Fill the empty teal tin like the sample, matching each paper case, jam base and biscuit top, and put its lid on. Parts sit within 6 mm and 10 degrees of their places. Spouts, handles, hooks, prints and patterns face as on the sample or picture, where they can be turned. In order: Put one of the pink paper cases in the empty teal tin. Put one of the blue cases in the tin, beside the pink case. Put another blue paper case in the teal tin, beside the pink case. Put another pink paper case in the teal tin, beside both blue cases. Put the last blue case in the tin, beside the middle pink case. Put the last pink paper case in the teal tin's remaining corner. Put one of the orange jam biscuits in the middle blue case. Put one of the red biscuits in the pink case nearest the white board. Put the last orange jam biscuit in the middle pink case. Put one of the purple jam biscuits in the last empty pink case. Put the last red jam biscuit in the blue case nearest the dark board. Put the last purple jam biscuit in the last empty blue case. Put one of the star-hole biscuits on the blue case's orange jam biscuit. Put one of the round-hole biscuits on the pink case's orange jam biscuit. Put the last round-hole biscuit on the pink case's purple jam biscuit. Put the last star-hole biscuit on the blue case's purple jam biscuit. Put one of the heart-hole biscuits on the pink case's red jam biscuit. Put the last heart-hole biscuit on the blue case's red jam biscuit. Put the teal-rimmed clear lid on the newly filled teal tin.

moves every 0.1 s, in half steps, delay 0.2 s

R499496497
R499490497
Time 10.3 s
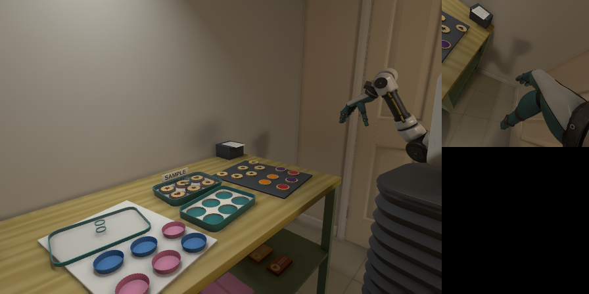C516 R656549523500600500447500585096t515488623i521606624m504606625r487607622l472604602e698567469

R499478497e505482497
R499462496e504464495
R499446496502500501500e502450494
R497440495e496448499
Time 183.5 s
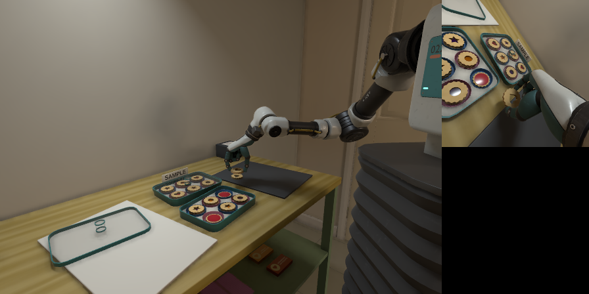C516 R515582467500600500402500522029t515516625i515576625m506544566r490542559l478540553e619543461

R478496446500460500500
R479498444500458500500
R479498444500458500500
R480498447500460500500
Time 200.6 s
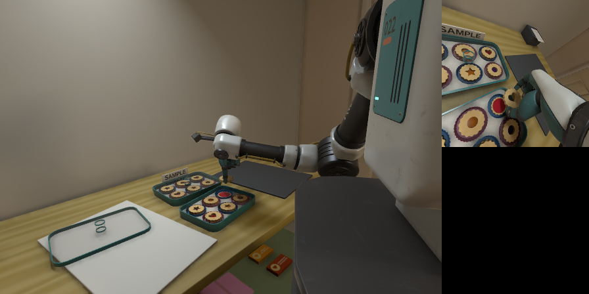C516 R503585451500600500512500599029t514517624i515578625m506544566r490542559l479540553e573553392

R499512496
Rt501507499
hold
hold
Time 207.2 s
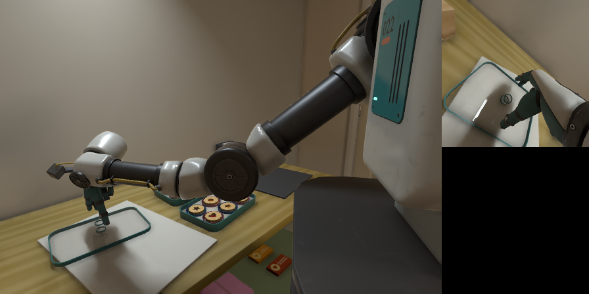C516 R414586397500600500432500573096t516488623i524606624m506598625r490540566l478539560e506540351

hold
R503502499t499517501i500488501m500489499
R503516499
R503528499t500515501i500487500m500488500
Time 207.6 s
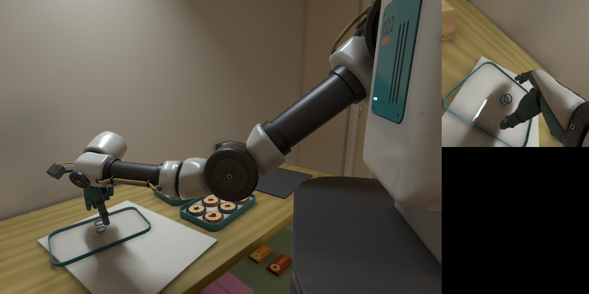C516 R414586397500600500432500573096t515491624i524603625m506603625r490540566l478539560e506540351

R501534498t500513500i500489500m500487500
R501530498t500514500i500488500m500488500
R501522498t500513500i500488500m500488500
R501510498t500504500i500488500m500488500
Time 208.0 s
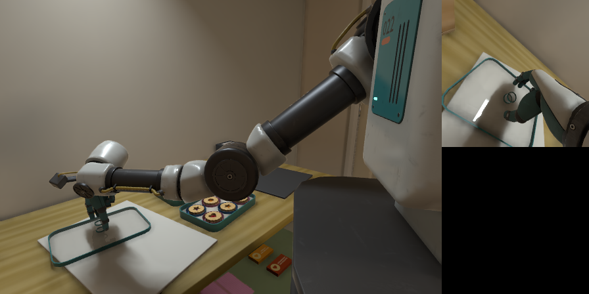C516 R414593398501600500432501573058t515512624i524585626m506586625r490540566l478539560e506540352

Rt500502500i500495500m500495500
Rt500502500i500496500m500495500
R503496497t500499500i500499500m501500500
Rt500503500i499496500m500497500r500500499l500500499
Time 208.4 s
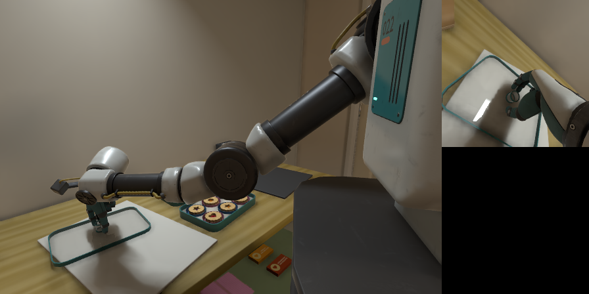C516 R414595398500600500432500573043t515518624i524575626m506576625r490540566l478539560e506539352

Rt500499500i500499500m500500501r500499500l501500500
Rt500505499i500498499m500498499r500500499
Rt500510500i500490500m500490500r500500501
Rt500512500i500488500m500488500
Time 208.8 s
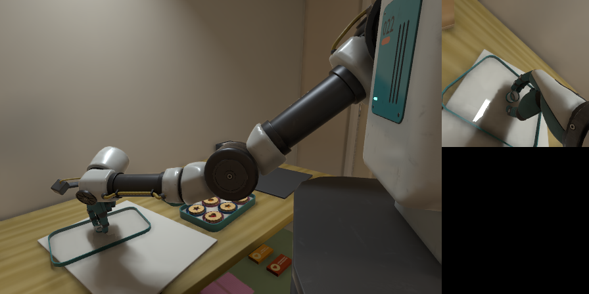C516 R414595398500600500432500573039t515519624i524573625m506574625r490540566l479539559e506540352

Rt500510500i500489500m500489500
Rt500508500i500499500m500495500
Rt501505498i499497499m500499499r500500499l500500499
Rt501512495i498493497m499496497r500500497l500500497
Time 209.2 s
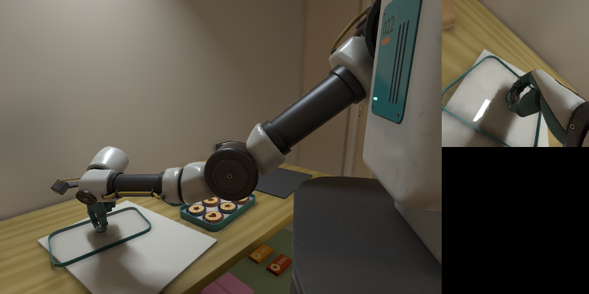C516 R414595398500600500432500573018t515529625i524563626m506562625r490540566l479539560e506540352

Rt501511496
R501496498t501512497i499491498m500494498r500500497
Rm500495499r500500497l501501498
Ri499491498m500496499l501501498
Rr500500497l501501498
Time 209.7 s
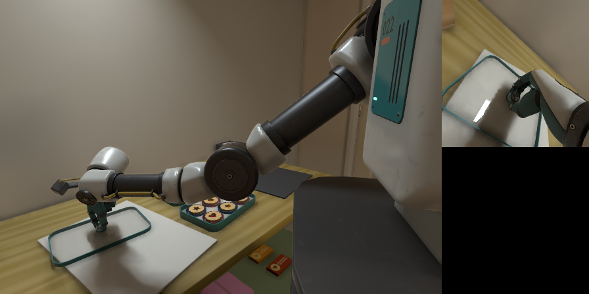C516 R414595398500600500432500573016t515531624i524563625m506561624r490540563l479539557e506540352

Rr500500497l500500498
hold
R501486498r500501497l500500498
R503468499
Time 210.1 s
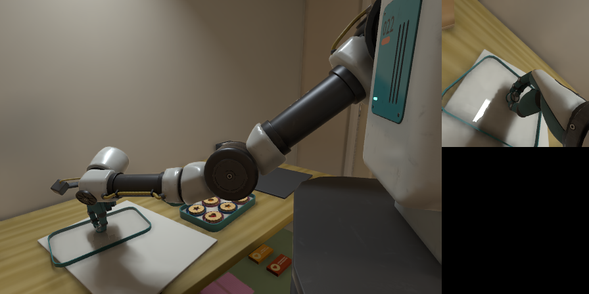C516 R414595398500600500432500573016t515530624i524562626m506561625r490540559l479540554e506540352

R510446501
R526426505499498502500r499501499l500501499
R550426515499496502500t502514496i499491497m500495498
R579442529500494500500t503516495i498490497r500501499
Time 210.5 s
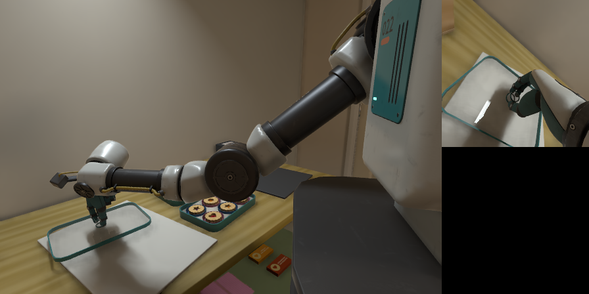C516 R415588398500600500432500573016t514531624i524562626m506561625r490541557l479540552e508542351

R600466536501492498500t503518494i498489496m500494497r500501499l500501499
R607484538501492498500r500502499
R609494539500492500500t503519494i498487496m500492497
R609498539500492500500m500493498
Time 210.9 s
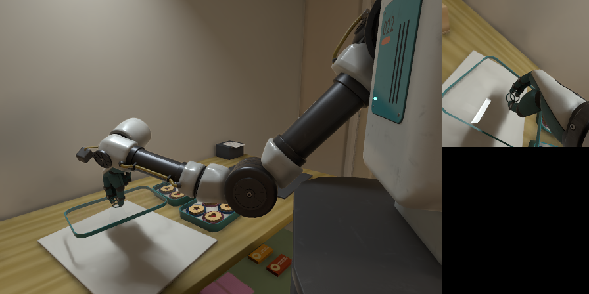C516 R432578404499600500428500570016t515531624i524562626m506561624r490542556l478542551e521553355

R610498542501492498500
R609496541501492498500
R607496540500492500500
R607496538500492500500
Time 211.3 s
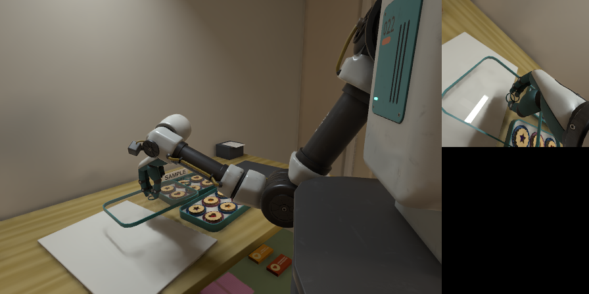C516 R454578413499600500424499566015t515531624i524562626m506561625r490543556l478542551e542561365

R607498538500492500500
R604498537500492500500
R596502535498492499500
R587508530498494499500
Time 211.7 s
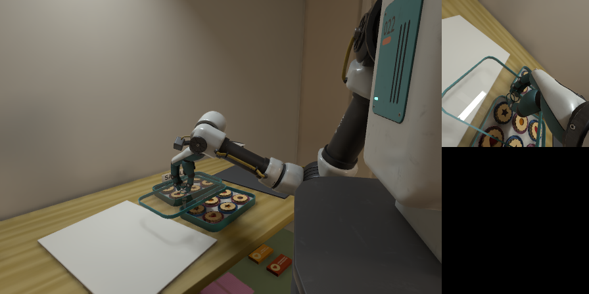C516 R476578422499600501421499561015t515531624i524562626m506561625r490543556l478542551e571558384

R577516528500494500500
R559528520
R538538513500496500500
R519534506
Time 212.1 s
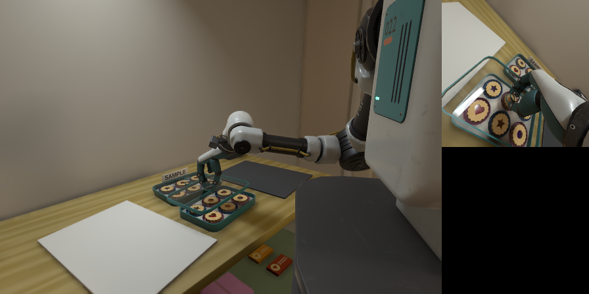C516 R494581428499600500418499557015t515531624i524562626m506561625r490543556l478542551e596537403

R506518502t502515496i498489497m500495498
R498506499501500498500t502513496i499490497m500496498
hold
hold
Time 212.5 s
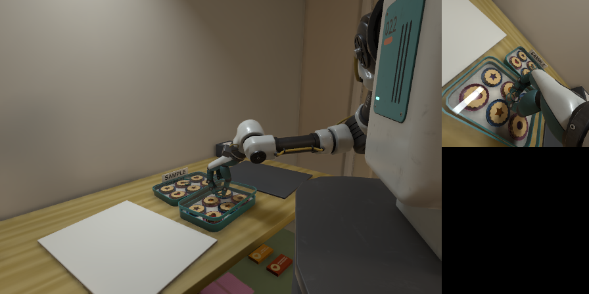C516 R498587430499600500417499556016t515530624i524562626m507561625r490543556l478542551e599536403

hold
hold
hold
R496498499
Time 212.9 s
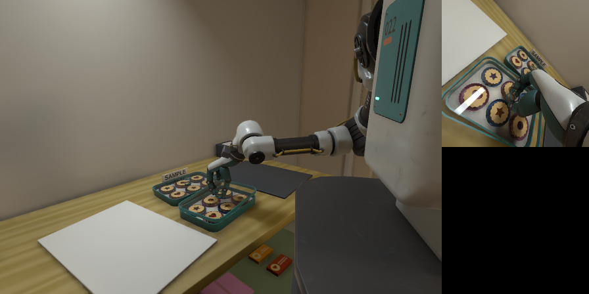C516 R498587430500600500417500556016t515530624i525562626m507561625r490543556l478542551e598537402

hold
hold
hold
R497498497500504500500t503514496
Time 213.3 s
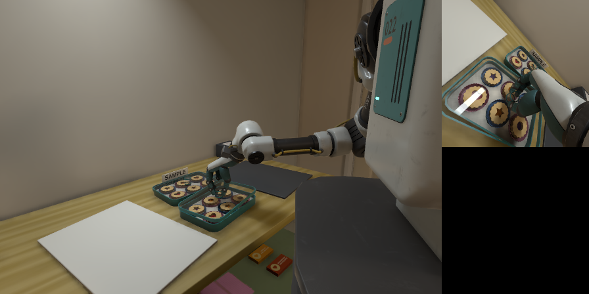C516 R498587430500600500417500556016t515530624i525562626m507561625r490543556l478542551e598537402

R495500496502506501500
R495500496503508499500
R496500499504508499500
hold
hold
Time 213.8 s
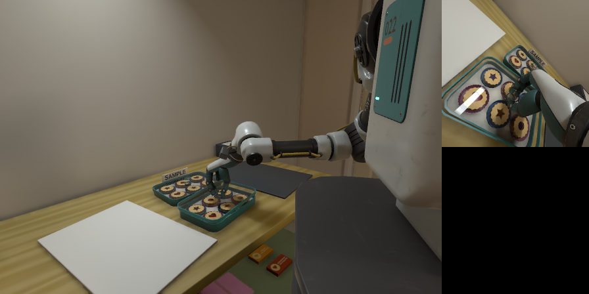C516 R497588430500600501420499560016t515530624i525562626m507561625r490543556l478542551e596542398

R498498499
hold
hold
hold
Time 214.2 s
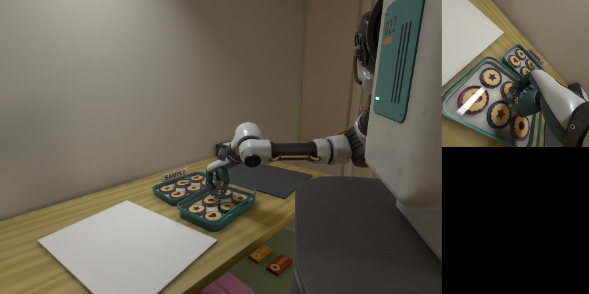C516 R497588430500600502421498561016t515530624i525562626m507561625r490543556l478542551e596543398

R499502497501500498500
R501506498501498498500
hold
R502502501t504515496i497489496m499496499
R501500503t504517495i497488496m499495499
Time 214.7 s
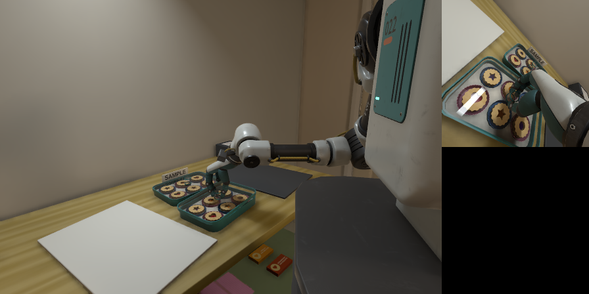C516 R497589430501600502420499560016t515530624i525562626m507561625r490543556l478542551e596543397

R501500503t504519494i497487495m499494498
R502500501497500501500t504520493
R502502501
R500502500495500503500
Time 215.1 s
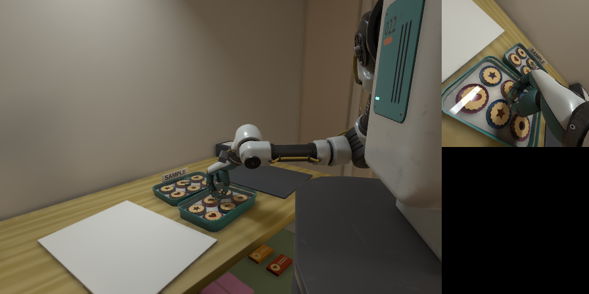C516 R498590431500600502420499560015t516530624i524562626m506560625r490543556l478542551e597542398

R499504497495500503500
hold
hold
R501494498
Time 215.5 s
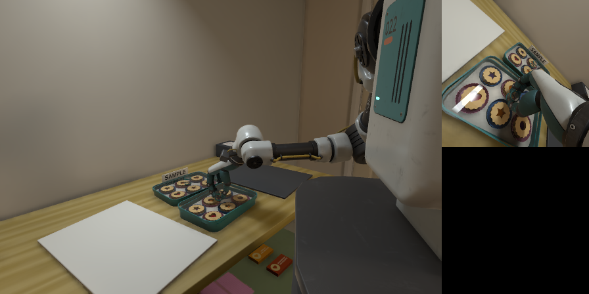C516 R498591431498600499420499560015t516531624i524562626m506560625r490543556l478542551e597540399

R500486500500500500500t503519494i498486495
R498480499
R498478499
R498484499
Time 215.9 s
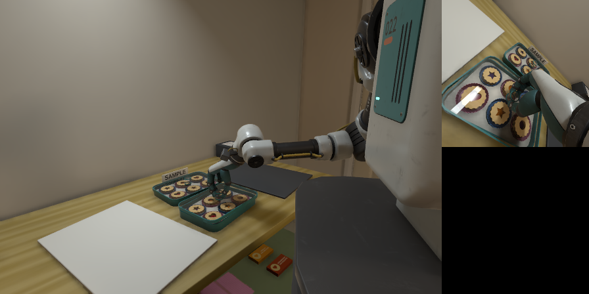C516 R498589431498600499420499560015t516531624i524562626m506560625r490543556l478542551e598538401

R498490499
hold
R499496497
hold
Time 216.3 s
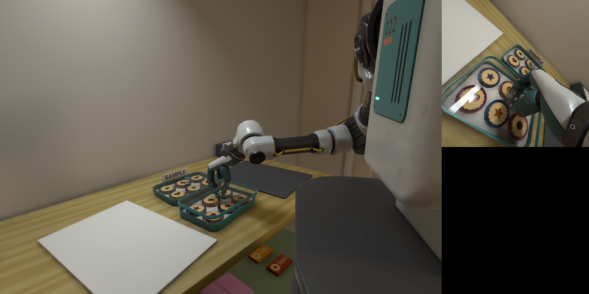C516 R498587431498600499420499560015t516531624i524562626m506560625r490543556l478542551e599535403

Rt502519494
hold
R497498497
R496500492503496497500
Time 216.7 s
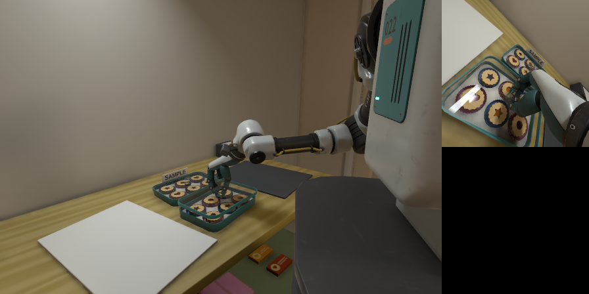C516 R498587431498600499420499560015t515531624i524562626m506560625r490543556l478542551e599535403

R495502490506494496500
R495502490508494496500
R496502492505496497500
R497500497
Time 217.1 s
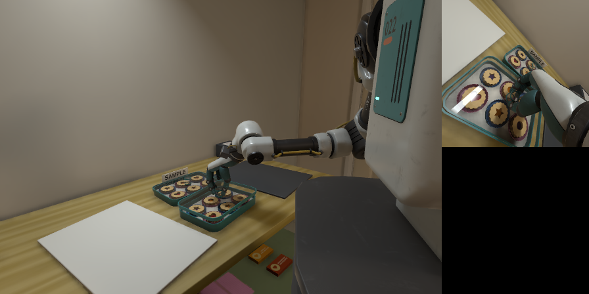C516 R498588430500600502418499557015t515531624i524562626m506560625r490543556l478542551e597540400

R498500499
hold
hold
hold
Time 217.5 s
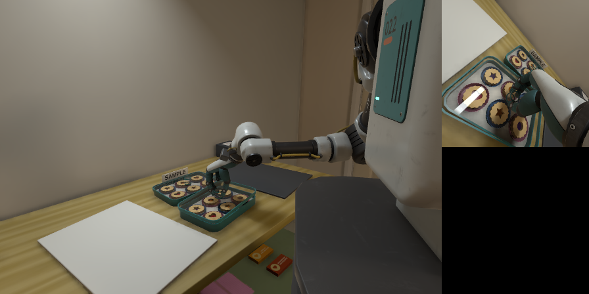C516 R498588430501600503418499557015t515531624i524562626m506560625r490543556l478542551e597541399

R499500497501502498500
R497502497501504498500
R497504497
R498504499
R499502502
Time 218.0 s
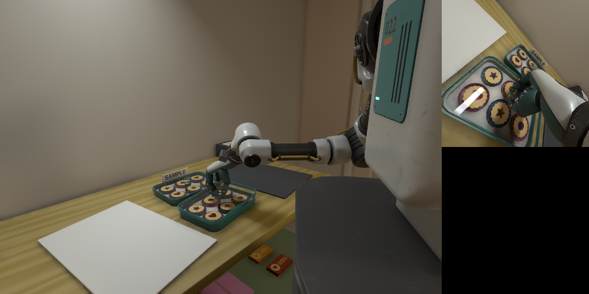C516 R497589430502600503419499558015t515531624i524562626m506560625r490543556l478542551e596543397

R501500503
hold
R502500501
R502500501499500502500
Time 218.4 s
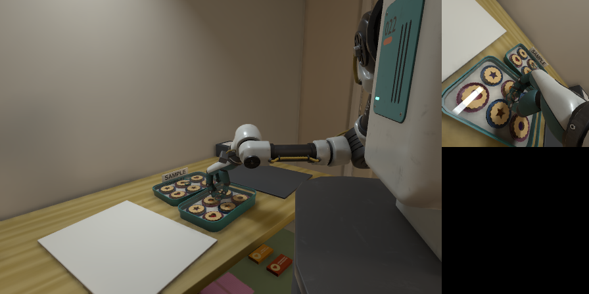C516 R498590430502600503419499558015t515531624i524562626m506560625r490543556l478542551e596543397

R502502501497500503500
R500502500497500503500
R500504500497502503500
hold
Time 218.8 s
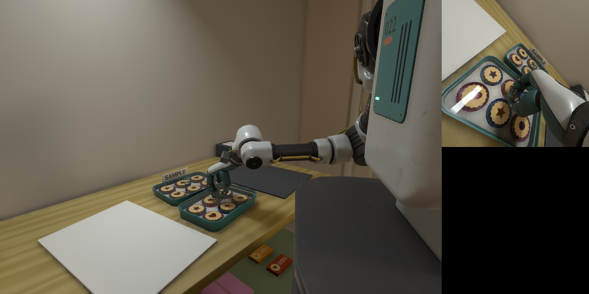C516 R498591430500600502419499558015t515531624i524562626m506560625r490543556l478542551e597541398

hold
hold
R499506497
R499512497
R499516497t502519494i497485495m501495498
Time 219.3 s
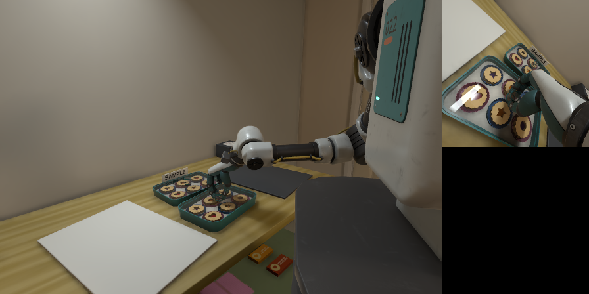C516 R498591431499600501419498559015t515531624i524562626m506560625r490543556l478542551e597542398

R499518497
R500520500
R500524500
R502524501i499489497m499493497
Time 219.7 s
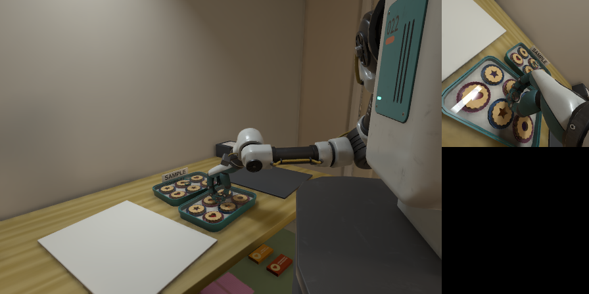C516 R498593430498600501419498558015t514531624i524561625m506560625r490543556l478542551e597544396

hold
R503524499497500497500
hold
hold
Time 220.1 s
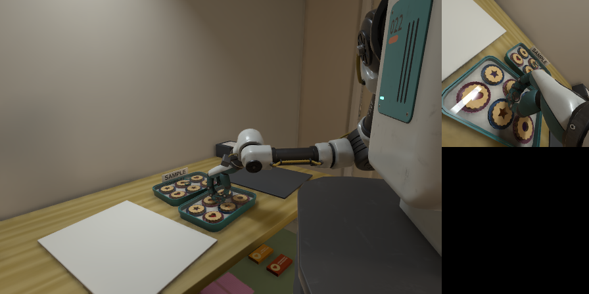C516 R498593430498600501419498558015t514530624i525561626m506559624r490543556l478542551e596544396

hold
R503508499t501510498i499495499m500497499
R503498499t500501500i500499500m500499500
R501496498t500498500i500502500m500502500
R501494498t500496500i500504500m500504500
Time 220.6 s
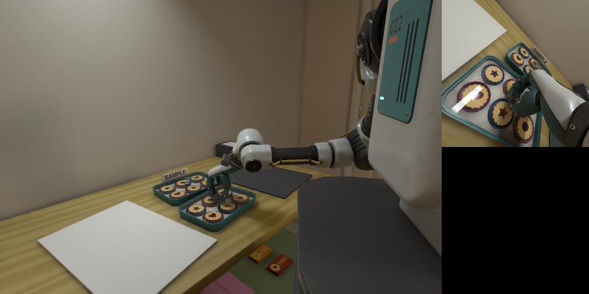C516 R498593430499600501419499558016t515530624i525562626m506560624r490543556l478542551e597543397

R499480496t500490500i499511499m500512500r500499502l500499501
R499458497502502501500t500478500i500522499m500520501r500496504l501497503
R499428497502510501500t500484500i499519499m500520501r500499505l500499504
R499408497500518500500i499511500r500499503l500499503
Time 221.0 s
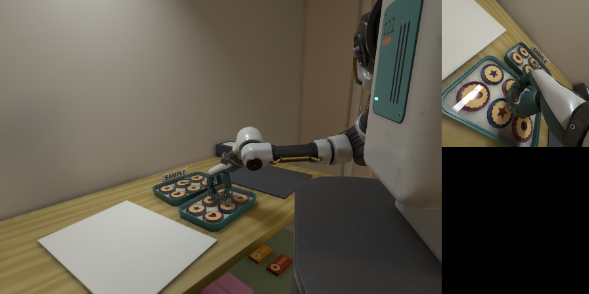C516 R498590430499600500419499558031t515523624i525569626m506568624r490542557l478541551e598539400

R497410497498526499500r500501505l500499505
R497424497500530500500m501501500
R497446497500526500500l501500504
R497464497500518500500r500500502l501500502
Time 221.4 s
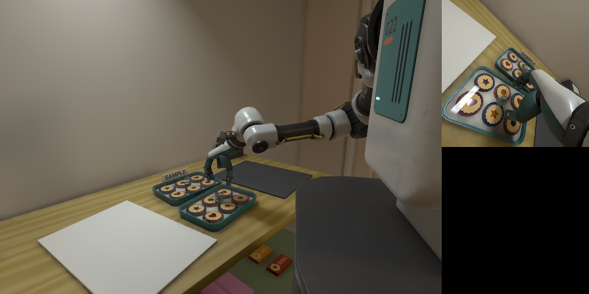C516 R498574431499600501428499569060t515509624i524585625m506584625r490541563l478539557e598521413

R499482497500510500500
Rr500499501
Rr500499501
hold
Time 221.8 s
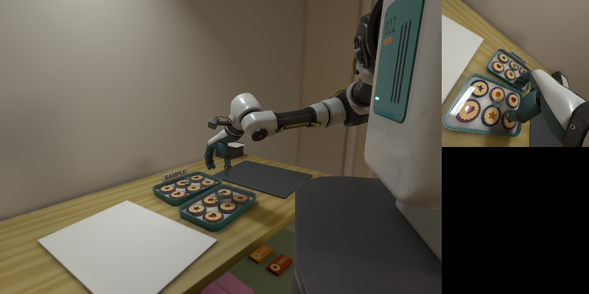C516 R498567430499600501437498577060t515509624i524585626m507584625r490541565l479539560e596518415

hold
hold
hold
hold
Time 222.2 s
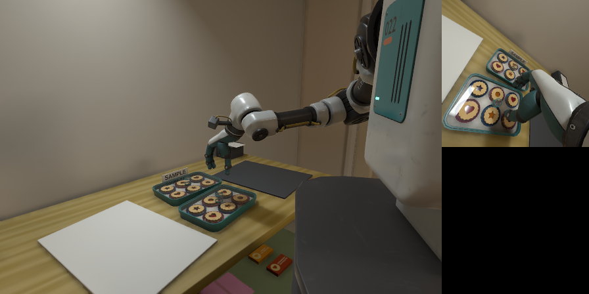C516 R498567430499600501437498577060t515509624i524585626m507584625r490540566l479539560e596518415

hold
hold
hold
hold
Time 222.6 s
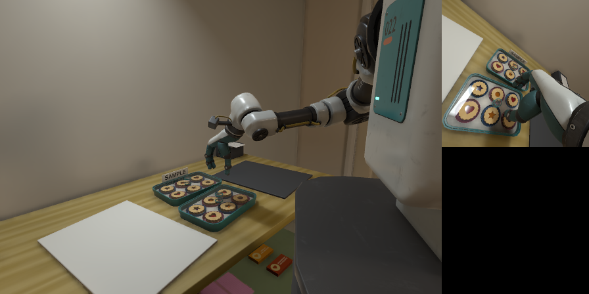C516 R498567430499600501437498577060t515509624i524585626m507584625r490540566l479539560e596518415

done
